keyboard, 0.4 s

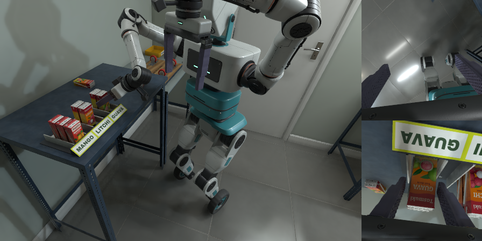R -319 503 777, -73 63 24, -31 0 -95, 62. L 24 261 559, 0 100 0, -66 0 75, 128. Base. Camera 573, 4 61 79, 100 -6 0

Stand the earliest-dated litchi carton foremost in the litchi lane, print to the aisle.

R> d1 r11 z12
